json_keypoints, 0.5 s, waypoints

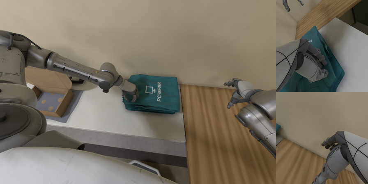R 617 -283 201, 27 1 -96, 96 7 27, 104, tips 9 -10 133, 25 113 135, 6 113 135, -12 113 132. L 494 214 75, 0 0 -100, -23 97 0, 13, tips 16 -36 134, 25 -65 135, 6 -65 135, -11 -66 131. Base. Head 20 53. Camera 125 26 695, 57 21 -80, 35 -94 0
{"right": {"points": [584.9, -284.5, 316.5, 557.7, -287.0, 184.3, 676.5, -278.4, 217.5], "thumb": [8.7, -10.2, 133.0], "index": [25.0, 112.7, 134.8], "middle": [6.4, 113.0, 135.4], "ring": [-11.6, 113.0, 131.7]}, "left": {"points": [494.1, 214.0, 194.7, 490.1, 230.5, 74.8, 497.7, 198.4, 74.6], "thumb": [16.1, -36.0, 134.3], "index": [25.2, -65.0, 135.4], "middle": [6.3, -65.3, 135.5], "ring": [-11.4, -65.8, 131.3]}, "base": [0.0, 0.0, 0.000], "head": [0.353, 0.920]}

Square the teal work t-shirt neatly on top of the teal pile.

{"right": {"points": [581.5, -291.0, 317.3, 555.4, -292.9, 184.9, 674.0, -284.9, 219.1], "thumb": [8.3, -9.7, 133.1], "middle": [6.4, 112.7, 135.6], "ring": [-11.5, 112.7, 131.6]}, "left": {"points": [492.9, 213.5, 180.1, 489.2, 230.0, 60.1, 496.8, 197.8, 60.0], "thumb": [15.7, -35.8, 134.3], "index": [25.2, -65.2, 135.5], "middle": [6.3, -65.2, 134.9], "ring": [-11.4, -65.9, 131.3]}, "base": [0.0, 0.1, 0.000], "head": [0.356, 0.920]}
